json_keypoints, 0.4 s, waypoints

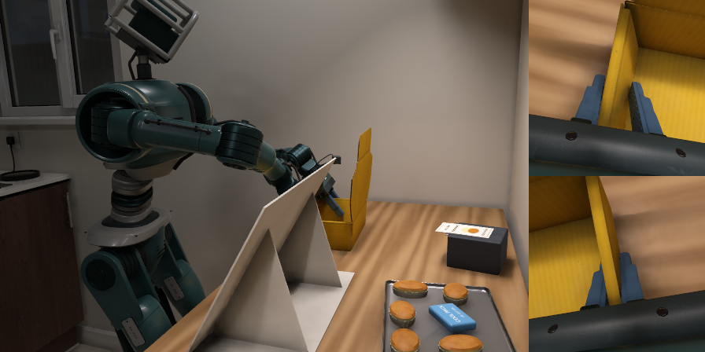R 494 -31 27, 55 -10 -83, -17 -99 0, 10. L 534 199 41, 60 0 -80, -16 -98 -12, 29. Base. Camera 576 -1194 431, -19 96 -20, 98 19 -4
{"right": {"points": [427.4, -19.1, 126.3, 496.1, -16.1, 26.9, 491.0, -45.2, 26.9]}, "left": {"points": [462.9, 199.0, 137.7, 530.3, 174.4, 38.3, 538.4, 222.9, 44.2]}, "base": [0.0, 0.0, 0.000]}

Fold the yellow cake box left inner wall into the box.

{"right": {"points": [426.9, -18.2, 111.6, 497.0, -15.9, 13.2, 492.2, -43.8, 13.3]}, "left": {"points": [467.3, 209.6, 136.4, 535.2, 197.0, 37.7, 538.4, 216.7, 39.5]}, "base": [-0.3, 0.2, 0.000]}
